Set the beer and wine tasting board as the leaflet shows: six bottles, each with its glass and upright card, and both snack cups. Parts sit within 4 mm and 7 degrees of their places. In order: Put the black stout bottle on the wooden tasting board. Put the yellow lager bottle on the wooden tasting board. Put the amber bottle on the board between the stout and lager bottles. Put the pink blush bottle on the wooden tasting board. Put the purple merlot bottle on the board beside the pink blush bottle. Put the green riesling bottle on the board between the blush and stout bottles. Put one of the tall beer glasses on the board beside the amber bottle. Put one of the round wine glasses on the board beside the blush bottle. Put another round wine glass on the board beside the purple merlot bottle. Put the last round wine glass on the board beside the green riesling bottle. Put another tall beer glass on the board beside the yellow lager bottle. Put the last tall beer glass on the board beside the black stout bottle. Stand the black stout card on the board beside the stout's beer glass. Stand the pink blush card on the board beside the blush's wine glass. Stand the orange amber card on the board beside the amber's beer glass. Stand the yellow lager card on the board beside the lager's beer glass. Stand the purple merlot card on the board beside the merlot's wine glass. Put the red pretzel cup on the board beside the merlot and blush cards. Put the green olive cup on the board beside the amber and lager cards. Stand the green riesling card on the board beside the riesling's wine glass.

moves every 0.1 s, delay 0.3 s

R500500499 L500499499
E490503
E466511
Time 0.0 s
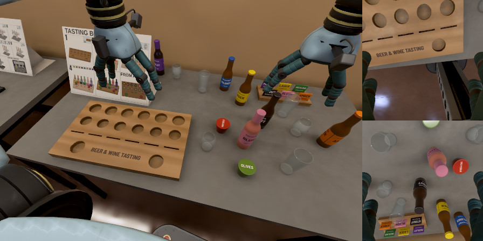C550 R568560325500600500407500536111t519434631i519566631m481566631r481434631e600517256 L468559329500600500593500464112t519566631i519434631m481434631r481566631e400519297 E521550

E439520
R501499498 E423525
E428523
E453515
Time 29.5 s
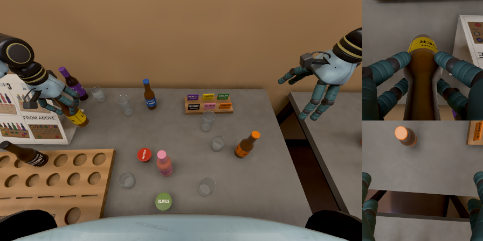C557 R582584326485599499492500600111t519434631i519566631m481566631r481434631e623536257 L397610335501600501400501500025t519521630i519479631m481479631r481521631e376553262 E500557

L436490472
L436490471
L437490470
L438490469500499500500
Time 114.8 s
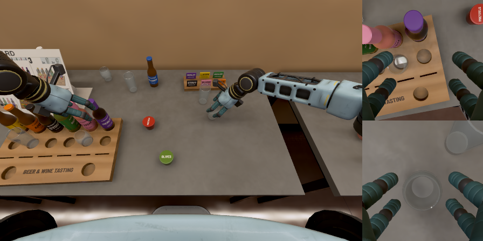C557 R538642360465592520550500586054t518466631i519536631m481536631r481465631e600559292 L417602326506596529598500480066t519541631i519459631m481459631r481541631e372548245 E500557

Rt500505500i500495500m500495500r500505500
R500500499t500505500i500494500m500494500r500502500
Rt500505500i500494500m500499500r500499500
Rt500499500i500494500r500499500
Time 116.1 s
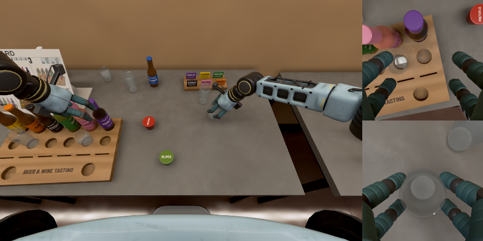C557 R538644359465592521550500586035t518475631i519526631m481529631r481472631e599561292 L417602326506596529598500480066t519541631i519459631m481459631r481541631e372548245 E500557

Rt500510498m500484496
hold
Rt500509498i500485496
hold
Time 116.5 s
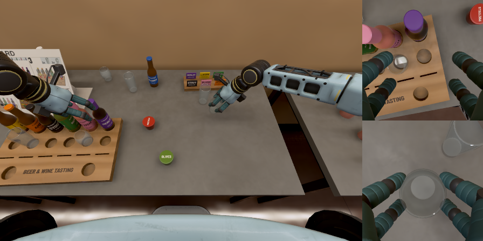C557 R538631360465591521551499586034t519475630i519526631m481529631r481472631e602555291 L417602326506596529598500480066t519541631i519459631m481459631r481541631e372548245 E500557

hold
B499503500
B496511500
B492523500
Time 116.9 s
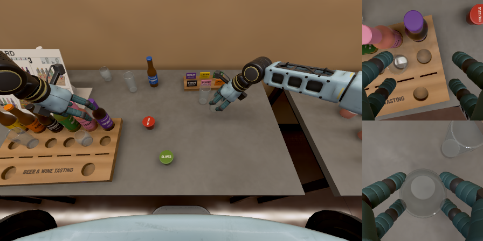C557 R538630360465592521550500586034t519475631i519526631m481529631r481472631e602554291 L417601326506596529598500480066t519541631i519459631m481459631r481541631e372548245 E500557

L496500497 B488535500
B485544501
B482551501
B480556501
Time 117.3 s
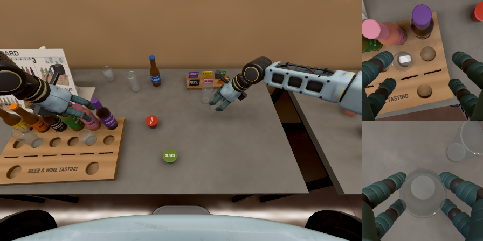C557 R537630359465591520550500586034t519475631i519526631m481529631r481472631e600554290 L416601326506596529598500480066t519541631i519459631m481459631r481541631e370548244 E500557

B480558501
B481557501
B482554501
B483547500
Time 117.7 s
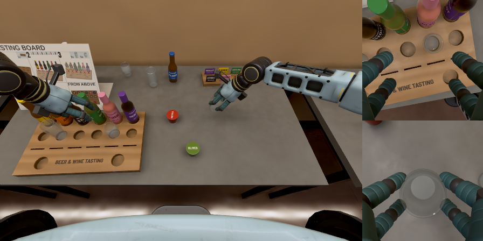C557 R538630359465592521550500586034t519475631i519526631m481529631r481472631e605554292 L417601326506596529598500480066t519541631i519459631m481459631r481541631e376548246 E500557

B486539500
B490528501
R504500500500500501500 B495516501
hold
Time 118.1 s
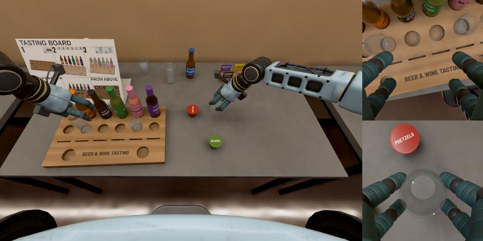C557 R538630360466592521550499586034t519475631i519526631m481529631r481472631e606555292 L418602326507596529598499480066t519541631i519459631m481459631r481541631e376548246 E500557

hold
hold
hold
hold
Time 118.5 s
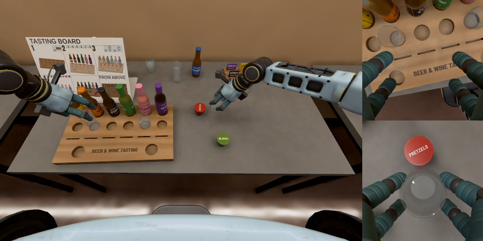C557 R539630360465591521550500586034t519475631i519526631m481529631r481472631e604555291 L418602326507595529598499480066t519541631i519459631m481459631r481541631e374548247 E500557

hold
hold
hold
hold
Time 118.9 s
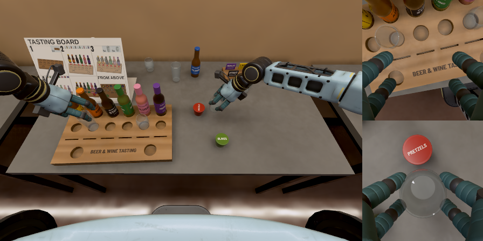C557 R538630360465591521550500586034t519475631i519526631m481529631r481472631e602555291 L417601326506596529598500480066t519541631i519459631m481459631r481541631e372548245 E500557

hold
hold
R490499491500501500500
R479500484500502500500
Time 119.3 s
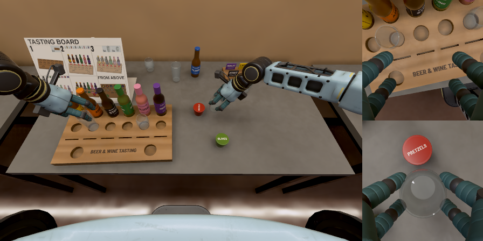C557 R538630360465591520550500586034t519475631i519526631m481529631r481472631e602555291 L417601326506596529598500480066t519541631i519459631m481459631r481541631e372548245 E500557

R465501473500504500500
R456502467500505500500
R448502464500506500500
R443502465500506500500e474498518
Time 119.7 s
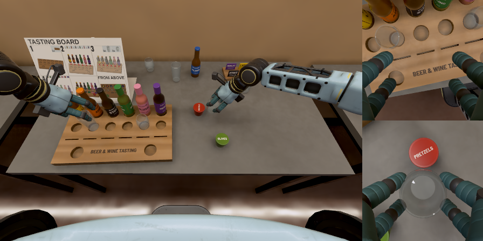C557 R533630357465591521552500586034t519475631i519526631m481529631r481472631e602554291 L417601326506596529598500480066t519541631i519459631m481459631r481541631e372548245 E500557

R439502471500506500500
R437502479500506501500
R435502488500507501500
R435502495500507501500e444508521
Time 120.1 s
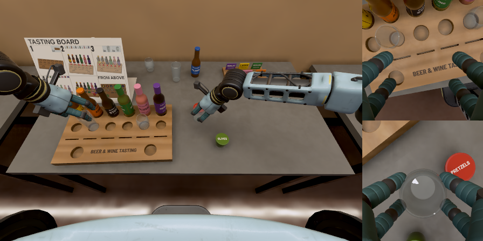C557 R516631346468592523558499582034t519475631i519526631m481529631r481472631e597554295 L417601326506596529598500480066t519541631i519459631m481459631r481541631e372548245 E500557

R435503501500506500500e439507518
R438505504500506500500
R451509504501505501500
R466511502501504501500
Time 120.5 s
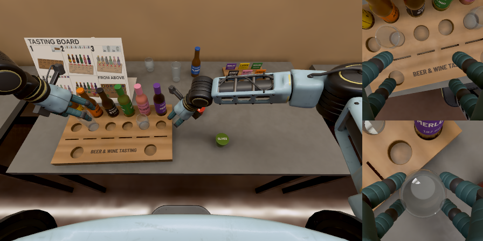C557 R494632342469592526564500577034t519475631i519526631m481529631r481472631e582556302 L417601326506596529598500480066t519541631i519459631m481459631r481541631e372548245 E500557

R483509501
hold
hold
hold
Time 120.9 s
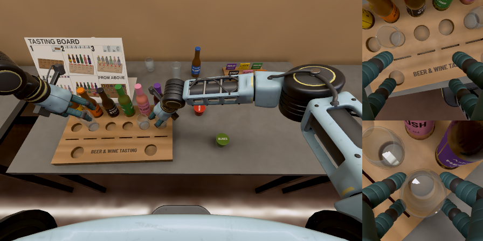C557 R478636343471592527568500574034t519475631i519526631m481529631r481472631e565559305 L417602326506596529598500480066t519541631i519459631m481459631r481541631e373548245 E500557

hold
R501500500499500499500
R502503500
R502508500499500499500
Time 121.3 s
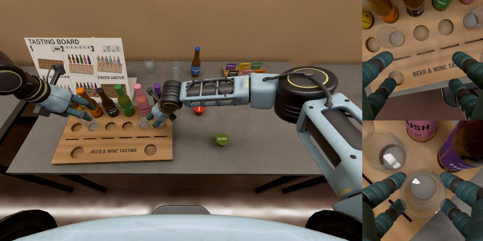C557 R477637344471591528568500573034t519475631i519526631m481529631r481472631e562561305 L417601326506596529598500480066t519541631i519459631m481459631r481541631e372548245 E500557

R502513499
R502514499
R501511499
R501507499
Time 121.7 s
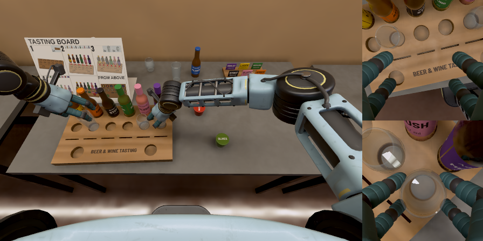C557 R477638344472592527568500573034t519475631i519526631m481529631r481472631e561561305 L417602326506596529598500480066t519541631i519459631m481459631r481541631e373548245 E500557

R501503499500500500500
hold
hold
R501499499t500507498i501489497m501488497r501511497 L501490499
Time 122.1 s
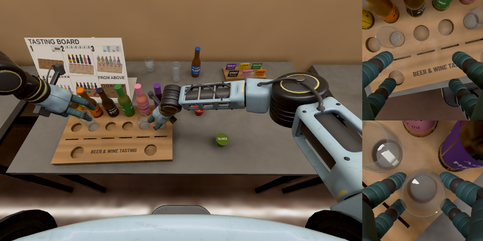C557 R477642344472592527568500573034t519475631i519526631m481529631r481472631e560564305 L417602326506596529598500480066t519541631i519459631m481459631r481541631e373548245 E500557

R501496499t500502499i500496499m500496499r500504499 L501480499
R501486499t500499500i500501500m500501500r500499500 L501473499
R502472499t500497500i500503500m500503500r500497500e505485503 L502472498
R505457498500501500500t500495500i500505500m500505500r500495500e510475504 L502479498
R513449496499503500500t500485500i500515500m500514500r500486500e518470503
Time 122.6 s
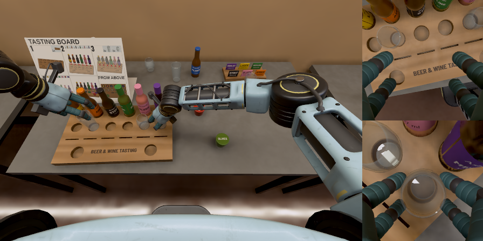C557 R477642344472592526568500573035t519475631i519526631m481529631r481472631e560564305 L417599326506595529598500480066t519541631i519459631m481459631r481541631e373548245 E500557

R529451494499505499500i500513500m500510500r500489500 L501496499
R545459492499508499500
R557467490498510499500i500504500
R562471488498511499500i500501500r500499500e553480486 Le500501501
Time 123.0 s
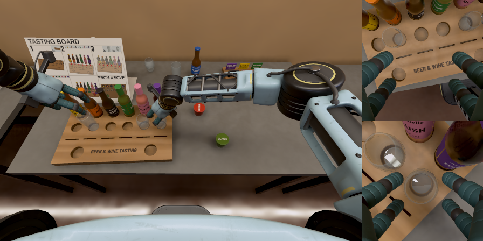C557 R479630344472592527569500572047t519469631i519532631m481534631r481467631e564557306 L417592326506595529598500480066t519541631i519459631m481459631r481541631e373547246 E500557

R563473488498511499500e553482481
R564475487498511498500e551483477
R564476488498511498500e551484472
R565476488498511498500
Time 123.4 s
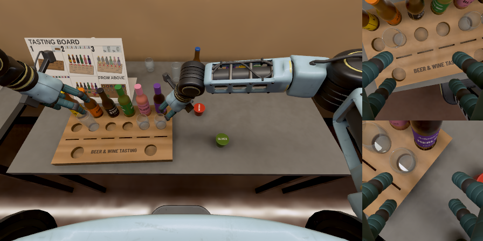C557 R495618341475593529576500565066t519459631i519541631m481541631r481459631e580549303 L417592326506596529598500480066t519541631i519459631m481459631r481541631e373547246 E500557

R565477488497511498500
R565476487497511498500
R565477487497511499500
R565477487498511499500
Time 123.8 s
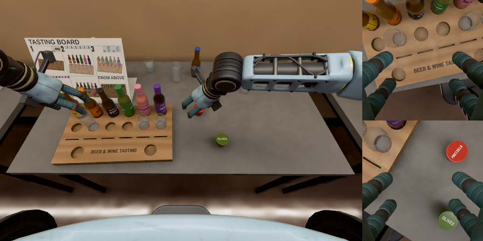C557 R516609338480593530584500555066t519459631i519541631m481541631r481459631e598544294 L417592326506596529598499480066t519541631i519459631m481459631r481541631e372547246 E500557

R565477488498511498500e534496452
R564476488498511498500
R564476488497511499500
R564476487497511499500
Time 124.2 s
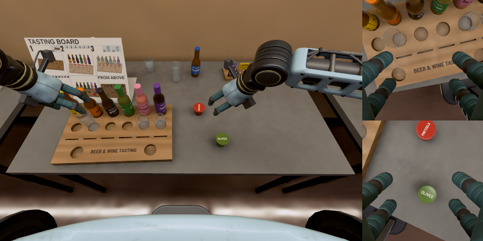C557 R535602334484594530589501546066t519459631i519541631m481541631r481459631e613542279 L417591326506596529598500480066t519541631i519459631m481459631r481541631e372547246 E500557

R564477487497511499500
R563477488498511498500
R556480489498510498500
R546483491498508499500
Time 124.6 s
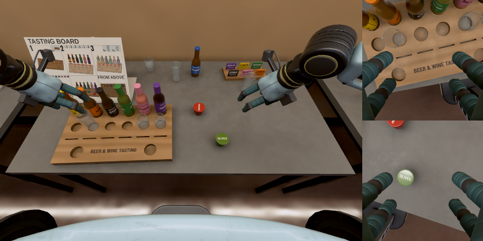C557 R559593330489595530595501533066t519459631i519541631m481541631r481459631e623542262 L417591326506596529598500480066t519541631i519459631m481459631r481541631e372547246 E500557

R529489494
R515495497
hold
hold
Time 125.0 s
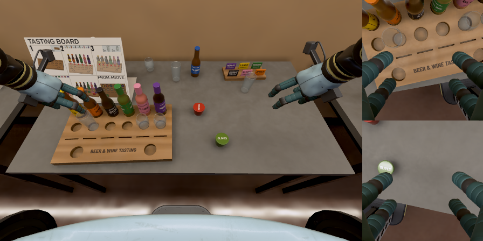C557 R578586327493595530598501522066t519459631i519541631m481541631r481459631e626546249 L417591326506596529598500480066t519541631i519459631m481459631r481541631e372547246 E500557

hold
hold
B502498500
B509493500
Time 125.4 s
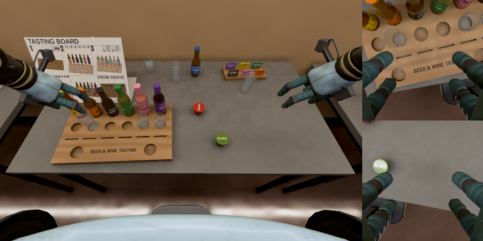C557 R582584326494596529598501520066t519459631i519541631m481541631r481459631e627546247 L417591326506596529598500480066t519541631i519459631m481459631r481541631e372547246 E500557

B518487500
B528480500
B536473500
B543468500
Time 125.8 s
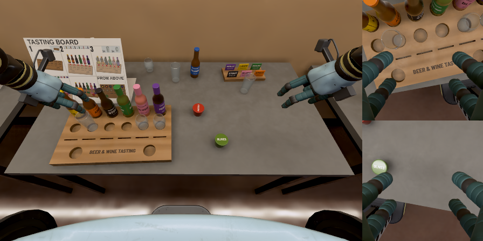C557 R582584327494596529598500520066t519459631i519541631m481541631r481459631e627546249 L417591327506595529598500480066t519541631i519459631m481459631r481541631e373547248 E500557

B547464500
B551462500
R500499498 B552461500
B552462499
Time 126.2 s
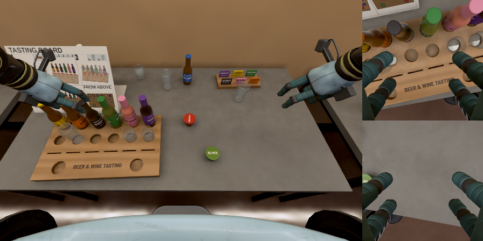C557 R582585327494596529598500520066t519459631i519541631m481541631r481459631e625546245 L417591326506596529598500480066t519541631i519459631m481459631r481541631e370547244 E500557

B549463499
B545466500
B539471500
B532476500
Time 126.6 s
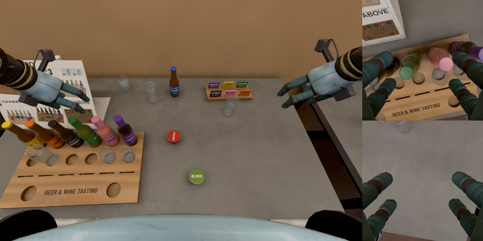C557 R582585326494596529598501520066t519459631i519541631m481541631r481459631e624546244 L417591326506596529598500480066t519541631i519459631m481459631r481541631e370547243 E500557

B523482500
B514490500
hold
hold
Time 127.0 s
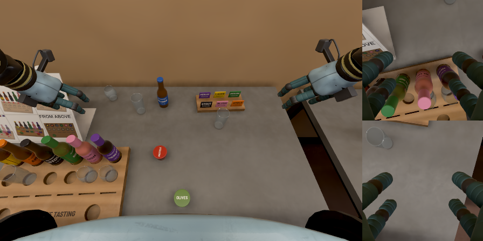C557 R582585325493596528598501520066t519459631i519541631m481541631r481459631e625546244 L417591325506596529598500480066t519541631i519459631m481459631r481541631e370547244 E500557

hold
hold
hold
hold
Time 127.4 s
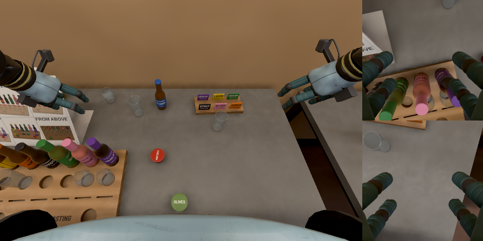C557 R582584326494596529598500520066t519459631i519541631m481541631r481459631e627546247 L417591326506595529598500480066t519541631i519459631m481459631r481541631e372547246 E500557

hold
hold
L498504507501498500500
L497511520501496500500
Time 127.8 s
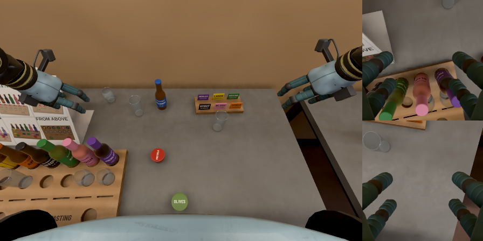C557 R582585326494596528598500520066t519459631i519541631m481541631r481459631e626546247 L417591326506596529598500480066t519541631i519459631m481459631r481541631e372547246 E500557

L495519535502493500500
L494524545502491500500
L493527551503489500500
L492528553504489500500
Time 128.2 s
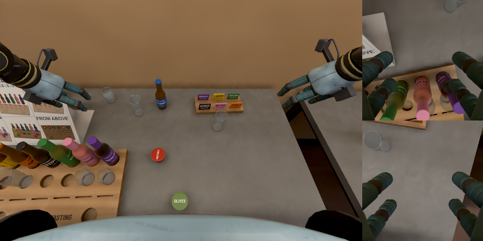C557 R582584326494596529598500520066t519459631i519541631m481541631r481459631e627546248 L417592329506595529598500482066t519541631i519459631m481459631r481541631e373547249 E500557

L492528554505489500500
L492528554505489500500e519500542
L492529554505488500500
L492530554504488501500
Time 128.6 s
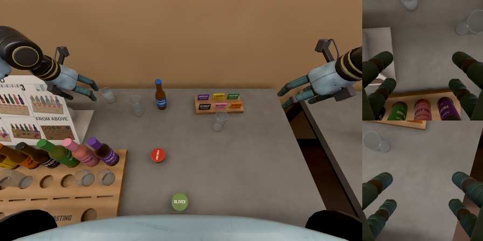C557 R582584326494596529598500520066t519459631i519541631m481541631r481459631e627546247 L414601345503595531600500493066t519541631i519459631m481459631r481541631e375546261 E500557

L492533553504488501500
L493535551505489501500
L494539547505489501500
L494541541505489501500
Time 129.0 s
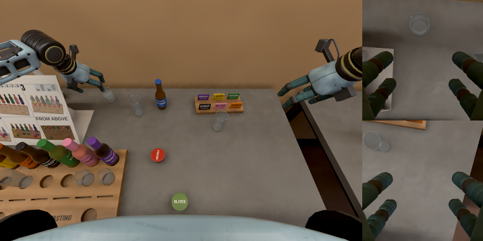C557 R582584326494596529598500520066t519459631i519541631m481541631r481459631e627546247 L411612366498594535600500508066t519541631i519459631m481459631r481541631e382547275 E500557

L496539529504490501500
L498534517504493501500
L499522507503496501500
L499511502
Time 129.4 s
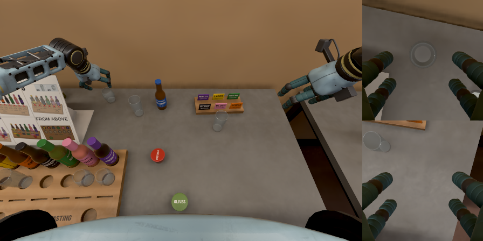C557 R582584326494596529598500520066t519459631i519541631m481541631r481459631e627546247 L409624380493593537598500519066t519541631i519459631m481459631r481541631e394553288 E500557

hold
hold
hold
L500507499t499495500i500505500m500504500r500495500e504501502
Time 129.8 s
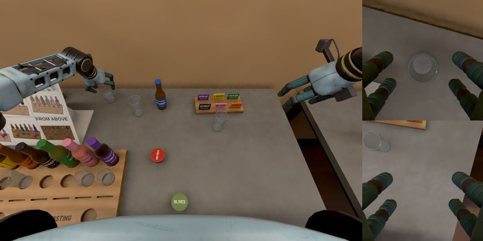C557 R582584326494596529598500520066t519459631i519541631m481541631r481459631e626546246 L408633385490591539597500525066t519541631i519459631m481459631r481541631e399558292 E500557

L500514499e507504504
L500522498t500495500i500505500m500504500r500495500
L500527498t500495500i500505500m500505500r500495500
L501526498t500495500i500505500r500495500
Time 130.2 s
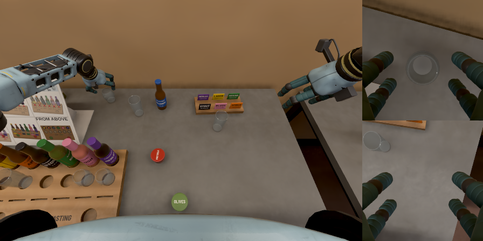C557 R582584326494596529598500520066t519459631i519541631m481541631r481459631e627546247 L408634385490591540597500525064t519540631i519459631m481459631r481541631e399558292 E500557

L500521499t500495500i500505500m500505500r500495500
L500512499t500495500i500505500m500505500r500495500
Lt500495500i500505500m500505500r500495500
L500501498t500495500i500505500m500505500r500495500
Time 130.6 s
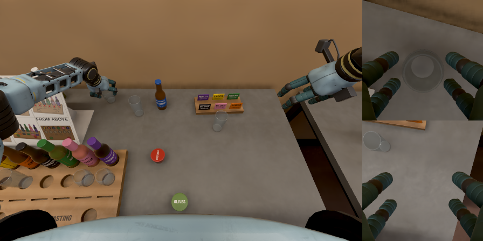C557 R582585326494596529598500520066t519459631i519541631m481541631r481459631e627546247 L408643385490591539597500525050t518533631i519466631m481465632r481534631e402562294 E500557

Lt500495500i500505500m500506500r500495500
Lt500495500i500505500m500501500r500500499
Lt500501500i500505500r500501500
Lt500498499i500504499m500506498r500495499
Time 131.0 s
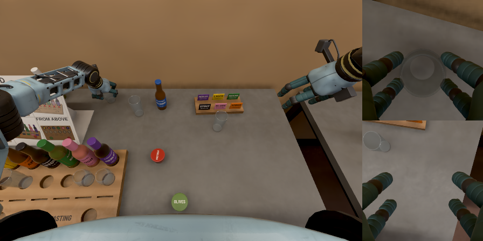C557 R582585326494596529598500520066t519459631i519541631m481541631r481459631e626546246 L408646385490591540597500525041t518528631i519471631m481469632r481530631e403564294 E500557

Lt500494498i500509498m500513497r500489498
L500493497500501500500t500492498i500509497r500487497
L500482494500503500500i500509498r500488498
L501469486500505500500
L502459474500508500500t500493499i500510498m500512498
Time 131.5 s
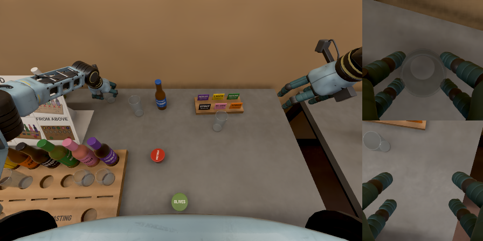C557 R582585326494596529598500520066t519459631i519541631m481541631r481459631e626546247 L408646385490591540597500525037t519527631i519474631m481470631r481530631e403564294 E500557

L503454462500510500500t500492498i500512497m500513497r500487497e460471469
L503454452500511499500t500491498i500514496m500515496r500485496
L504458446499512499500m500516496
L504462443499512499500
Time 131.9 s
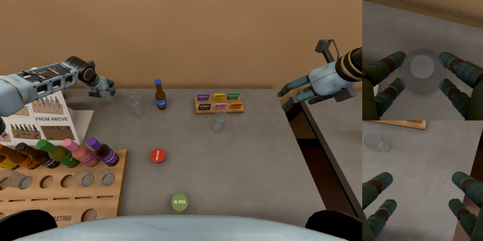C557 R582585326494596529598501520066t519459631i519541631m481541631r481459631e626546246 L409638381491591540598500520035t519525631i519474631m481471631r481528631e396558289 E500557

L504465442499512500500i500514496
L503466442499512500500
L501466441499512500500
L499466441499512500500
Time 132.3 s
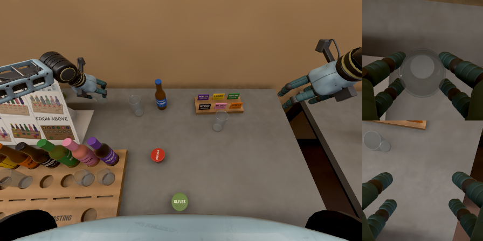C557 R582584326494596529598501520066t519459631i519541631m481541631r481459631e627546247 L410623365497591542600500507034t519524631i519474631m481472631r481528631e382550275 E500557

L497465441499512499500
L494466441498511499500
L491466442498512500500
L489465443499512500500e502510439
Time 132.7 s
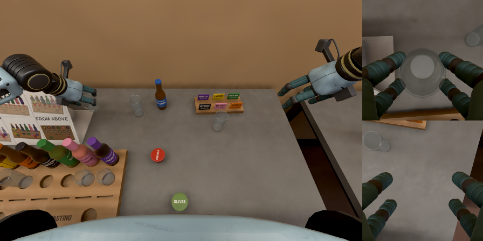C557 R582584326494596529598501520066t519459631i519541631m481541631r481459631e627546247 L411613348502591542600500495034t519524631i519474631m481472631r481528631e374549256 E500557

L485465444499512500500e506514439
L482465445499512500500
L478467446499512500500
L475468447499512500500
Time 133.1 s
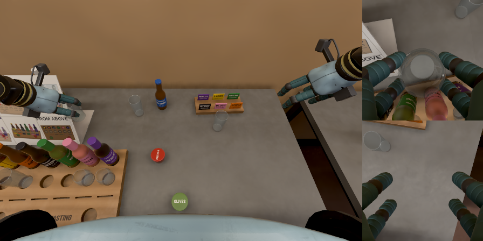C557 R582584326494596529598501520066t519459631i519541631m481541631r481459631e627546247 L409601329507591541598500482034t519524631i519474631m481472631r481528631e372550234 E500557

L473478446499512500500e523519451
L471493446499512500500e527520453
L474514450499512499500e530518456
L479535458498512499500e529515461
